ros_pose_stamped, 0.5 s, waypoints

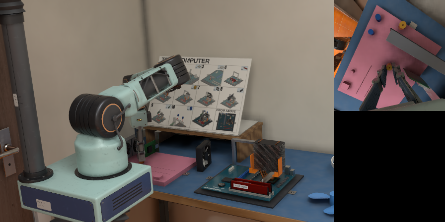R 566 295 32, 0 0 -100, 70 71 0, 19. Base. Camera -940 -894 726, 79 55 -27, 55 -83 -8
pose: {position: {x: 0.5665, y: 0.2950, z: 0.0319}, orientation: {x: -0.381, y: -0.925, z: 0.000, w: 0.001}}
gripper: {position: 0.0187}
base: {forward: 0.0000, left: 0.0000, turn_left: 0.000}

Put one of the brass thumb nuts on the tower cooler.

pose: {position: {x: 0.5593, y: 0.1640, z: 0.1255}, orientation: {x: -0.284, y: -0.959, z: -0.001, w: -0.001}}
gripper: {position: 0.0130}
